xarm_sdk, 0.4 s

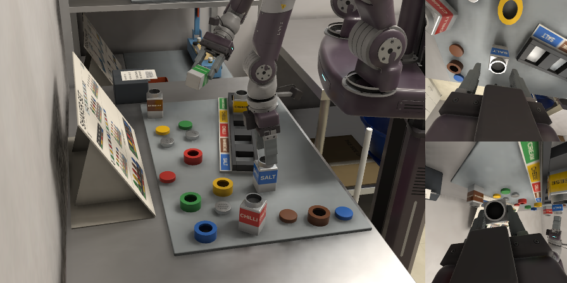R 489 -152 134, 40 66 -63, -91 38 -18, 47. L 300 283 118, -14 -2 -99, 27 -96 -2, 66. Base. Camera 377 1403 796, 4 -86 -51, -100 -6 2
right.set_servo_cartesian([489.1, -152.2, 134.4, -163.8, 48.7, -100.4])
right.set_gripper_position(425)
left.set_servo_cartesian([300.2, 283.4, 118.2, -178.9, 8.3, 15.7])
left.set_gripper_position(600)
base.move(0.0, 0.0, 0.0)

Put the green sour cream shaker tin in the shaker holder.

right.set_servo_cartesian([479.0, -154.7, 151.8, -140.5, 32.8, -61.9])
right.set_gripper_position(339)
left.set_servo_cartesian([300.4, 283.3, 118.2, -178.9, 8.3, 15.7])
base.move(0.0, -0.1, 0.0)
